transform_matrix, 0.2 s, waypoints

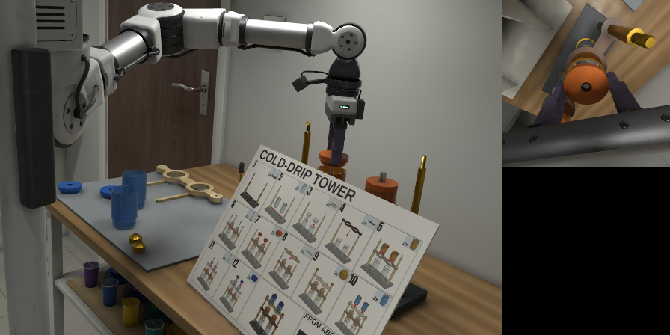R 757 -210 250, 0 0 -100, 81 58 0, 57. Base. Camera -218 -710 548, 77 56 -30, 60 -79 8
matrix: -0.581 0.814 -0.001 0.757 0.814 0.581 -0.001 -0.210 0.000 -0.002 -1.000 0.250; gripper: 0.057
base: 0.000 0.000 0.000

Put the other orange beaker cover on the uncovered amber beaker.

matrix: -0.583 0.813 -0.001 0.757 0.813 0.583 0.002 -0.209 0.002 0.000 -1.000 0.227; gripper: 0.047
